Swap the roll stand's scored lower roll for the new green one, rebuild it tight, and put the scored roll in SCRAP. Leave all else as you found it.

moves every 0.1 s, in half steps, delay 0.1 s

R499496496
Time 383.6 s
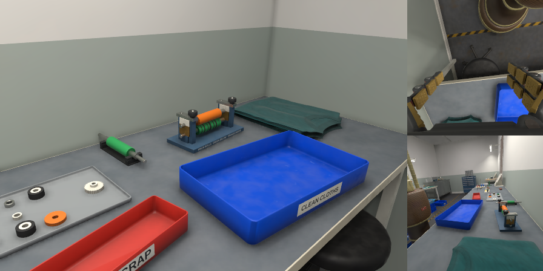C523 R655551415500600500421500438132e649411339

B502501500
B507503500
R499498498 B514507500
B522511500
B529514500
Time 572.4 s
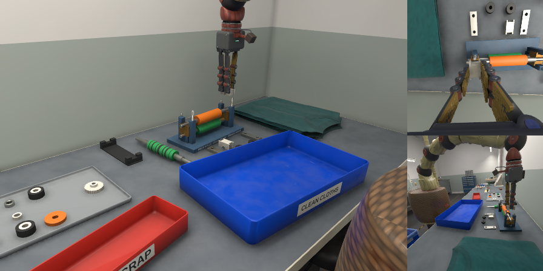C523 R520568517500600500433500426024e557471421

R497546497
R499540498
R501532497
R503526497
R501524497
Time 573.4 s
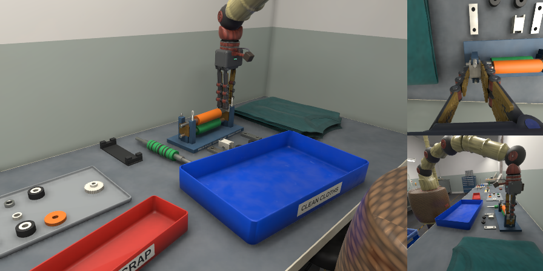C523 R520582517500600500434500425024e556479423

hold
hold
R501498497500500500500
hold
hold
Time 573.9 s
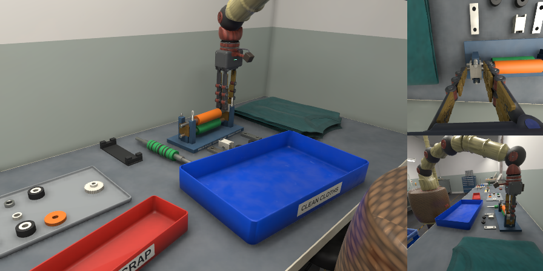C523 R520582518500600500434500425040e556480423

hold
hold
hold
R501470496
R501444496
R504416492
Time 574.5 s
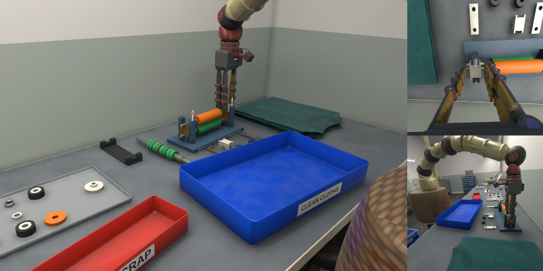C523 R520581517500600500434500425040e556479423

R512416485
R533434469
R556466448
R576488428
R580500422
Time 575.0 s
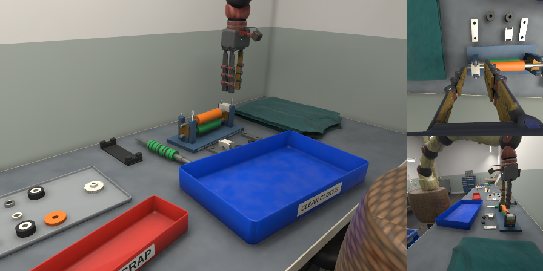C523 R526566512500600500434500425040e560462417

R567524433
R549554453
R523586477
R507602491
R501590496
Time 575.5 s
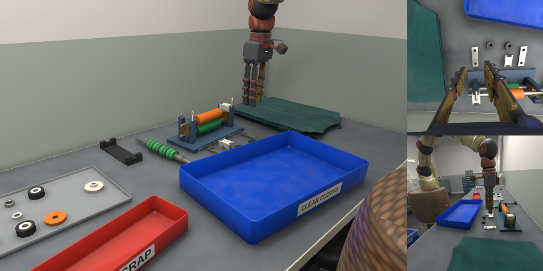C523 R541575499499600500434500425040e567452412

R501562496
R501524497
R501504496
hold
hold
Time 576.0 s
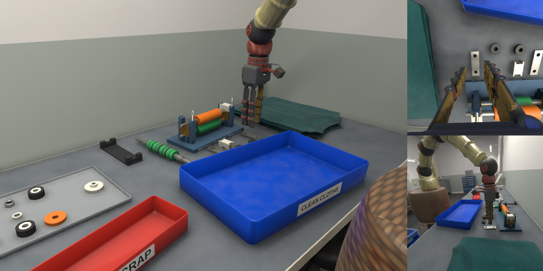C523 R541590498500600500434500425040e566460415

hold
hold
R501510496
R501524496
R501540496
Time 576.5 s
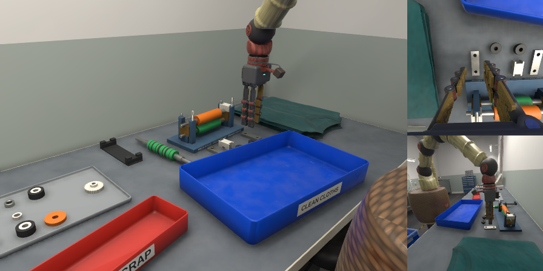C523 R541591499500600500434500425040e566461415

R499542498
R501538496
R499528498502498499473
R499514498
R499504496
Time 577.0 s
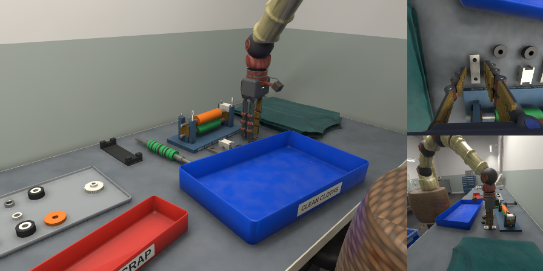C523 R541601498500600500434500425040e565467418

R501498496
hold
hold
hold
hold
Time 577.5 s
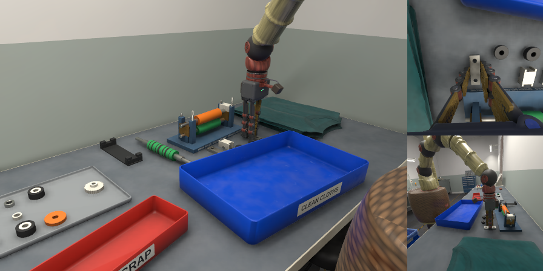C523 R541602498500600500434500425022e565468418

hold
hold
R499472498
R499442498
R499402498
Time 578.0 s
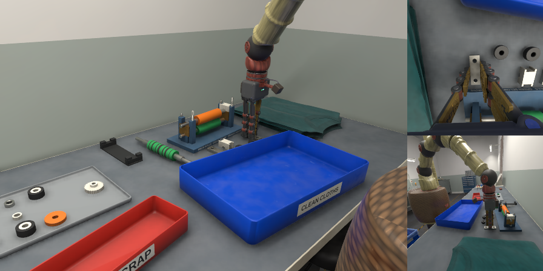C523 R541601498500600500434500425021e565467418

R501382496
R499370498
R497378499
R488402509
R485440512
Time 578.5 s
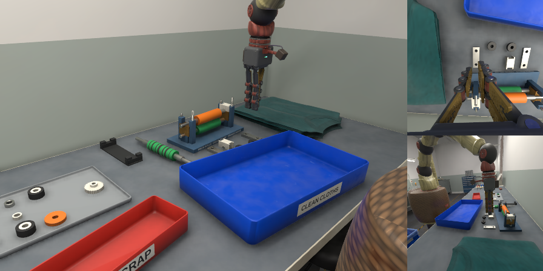C523 R541574498500600501434501425012e567451410

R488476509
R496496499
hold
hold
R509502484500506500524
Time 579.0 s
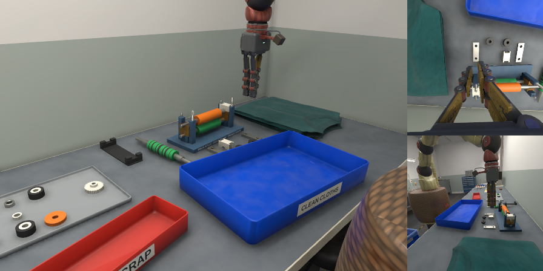C523 R539567501500600500434500425012e567449410

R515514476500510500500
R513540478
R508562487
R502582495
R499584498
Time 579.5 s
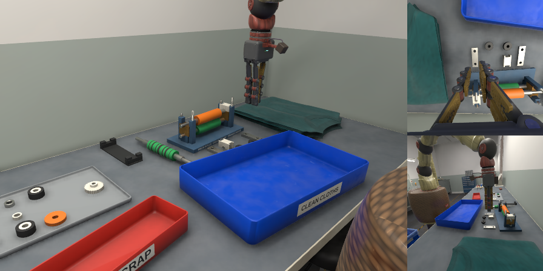C523 R541574497500600500431500428023e567451410

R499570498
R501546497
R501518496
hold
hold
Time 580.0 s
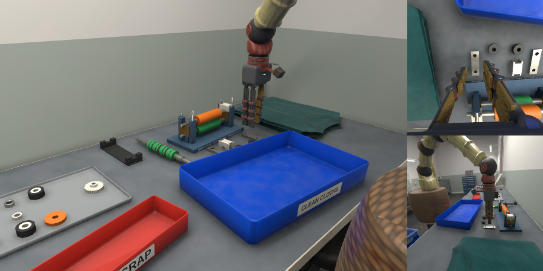C523 R541590497500600500431500428037e566459415

hold
hold
R500510500
R502524499
R501540497
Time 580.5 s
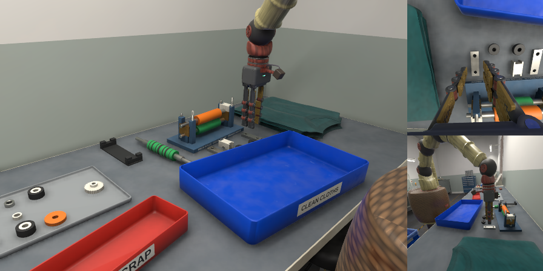C523 R541592497500600500431500428037e566460415

R499542498
R499540496
R499528498500500500476
R501516496
R501504497
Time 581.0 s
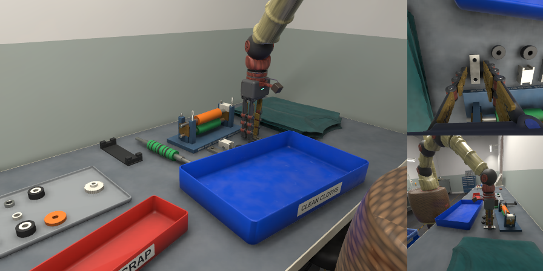C523 R541602497500600499431500428037e565467418

hold
hold
hold
hold
hold
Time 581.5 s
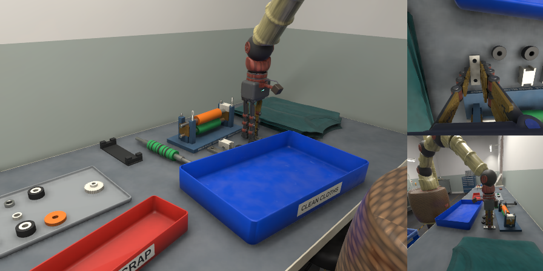C523 R541602497500600500431500428022e565467418

hold
hold
R499472498
R499442498
R499402498
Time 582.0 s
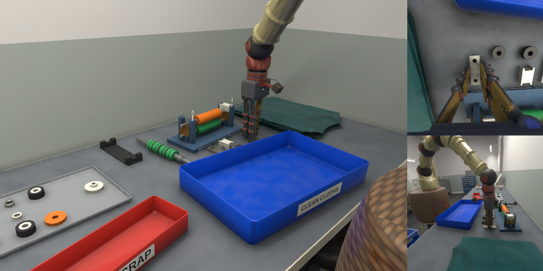C523 R541600497500600500431500428021e565467418

R500380494
R499368498
R497374499
R489400510
R472432523
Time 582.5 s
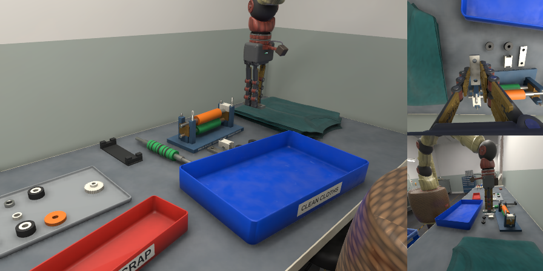C523 R541569498500600500431500428021e567448409

R447464549500498500500
R424486568500496500500
R418500574500496500500
R426506565503496501500
R450516544
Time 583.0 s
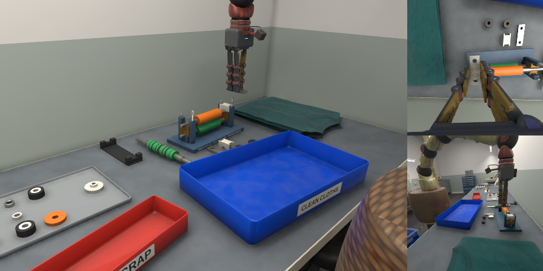C523 R525566512501600499433499426021e560461417

R473522520
R492518503
hold
hold
hold
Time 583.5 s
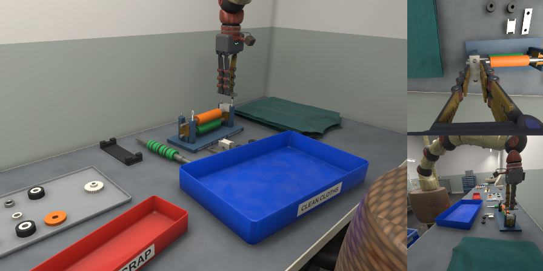C523 R520570517500600500433500426021e556472421

hold
hold
R501498497
hold
R501496496
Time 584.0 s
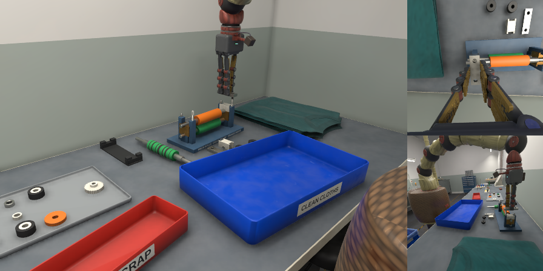C523 R520570517500600500433500426021e556472421

hold
hold
R501502496
R501508496
R501516496
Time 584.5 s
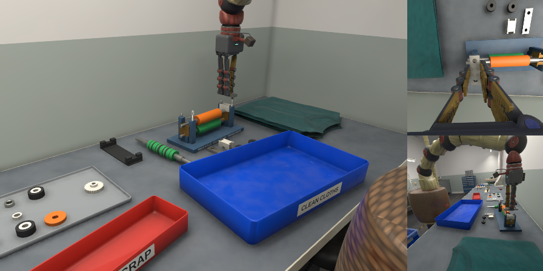C523 R520571517500600500433500426021e556472421

R501520496
R501524496
R501522496
R501518496
R501514496
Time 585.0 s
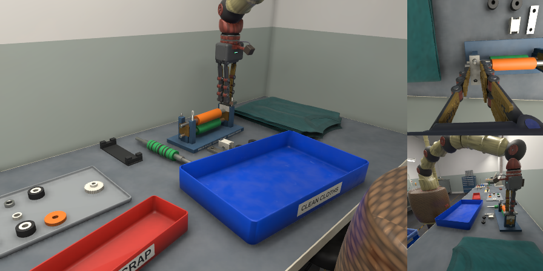C523 R520577517500600500433500426021e556476422

R501508496
hold
hold
R501498496500500500515
hold
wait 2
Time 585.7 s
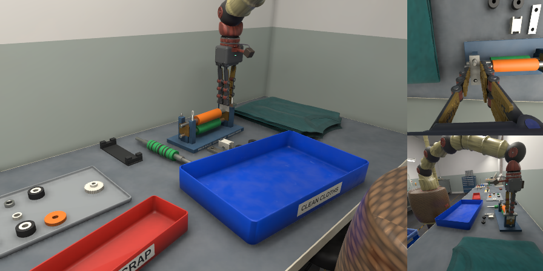C523 R520579517500600500433500426021e556477423

hold
hold
hold
hold
hold
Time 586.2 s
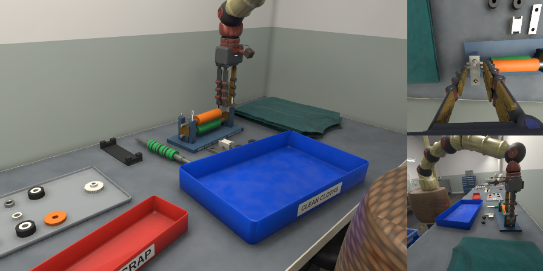C523 R520579517500600500433500426036e556477423

hold
hold
hold
R501494496
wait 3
R499474496
R501450496
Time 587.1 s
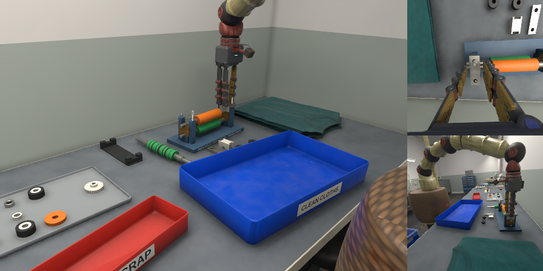C523 R520579517500600500433500426036e556476422

R500428489
R500430477
R497448450
R496472423
R496490400
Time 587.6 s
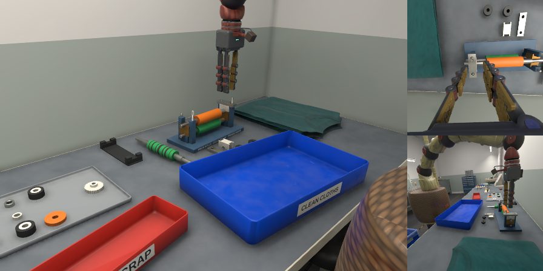C523 R520566513500600500433500426036e557465418

R496494389
R497498386
R497504391
R498526413497498499500
R498552441
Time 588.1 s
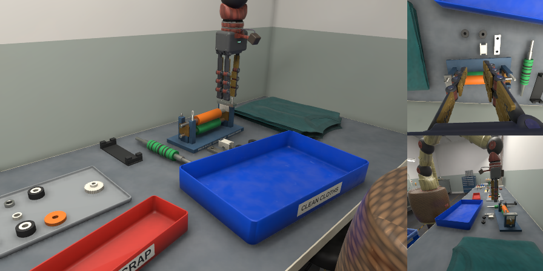C523 R519565486500600501433501426036e558444402

R500582470
R500594489
R501580497
R501552497
R503522497
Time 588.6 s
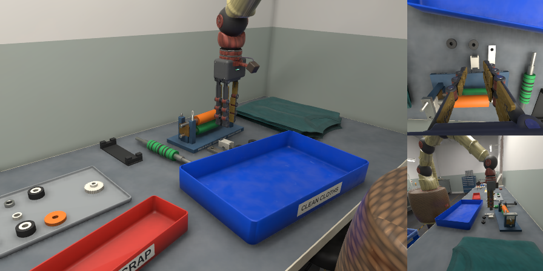C523 R519585479501600499434500425036e555450404

hold
hold
hold
hold
hold
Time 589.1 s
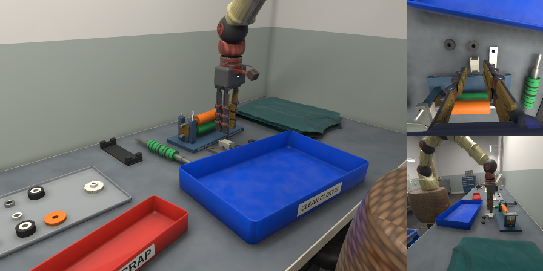C523 R519588478500600500434500425036e554452405

hold
R500496500
hold
hold
hold
R501510497
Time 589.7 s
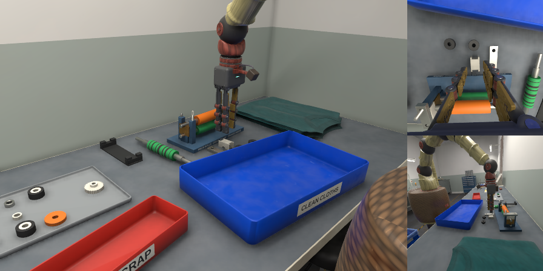C523 R519588479500600500434500425037e554452405

R501526497
R501540497
R500542500
R500538500
R501532497501500502477
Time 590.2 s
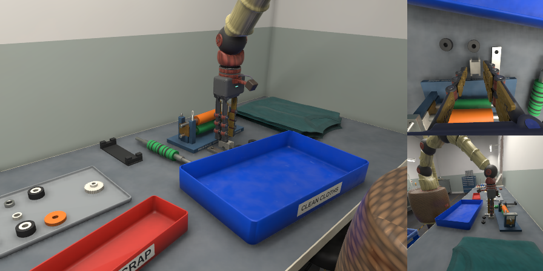C523 R519596479500600500434500425036e553457407

R501516497
hold
R501498497
hold
hold
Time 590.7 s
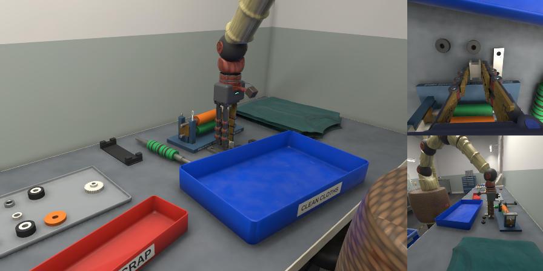C523 R519600479500600500434500425025e553460408

hold
hold
hold
R501476497
R501450497
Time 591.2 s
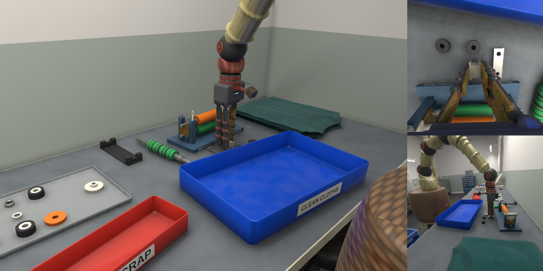C523 R519600479500600500434500425024e553460408

R500416500
R501396497
R499384498
R499384498
R495398498
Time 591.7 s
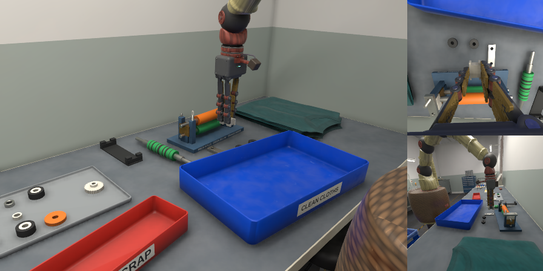C523 R519578479499600500434500425024e556448402

R485416499
R458446502
R429472504
R405492502
R393498503
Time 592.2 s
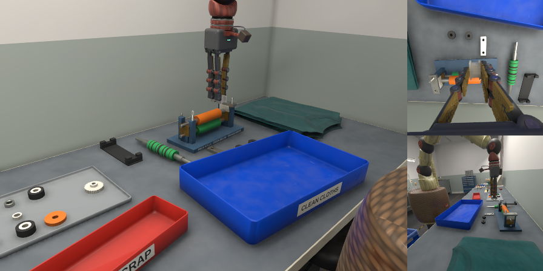C523 R509563480500600500434500425024e554442398

R399500503
R415506501501502502500
R447516500
R474526499
R494520500
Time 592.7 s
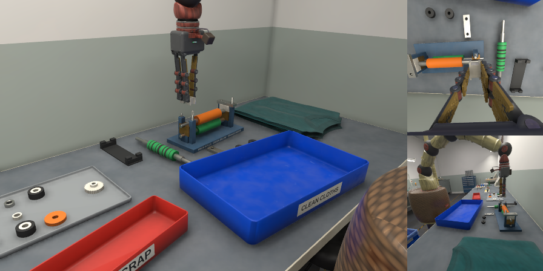C523 R488566480500600499433500426024e542451401

hold
hold
hold
hold
hold
hold
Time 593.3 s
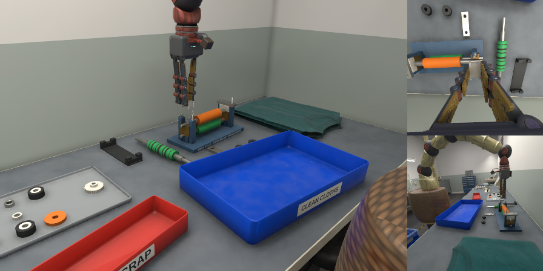C523 R487568481500600500433500426024e541453401

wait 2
R507516495
R509534495
R507544495
R501536497502498499500
R501530497
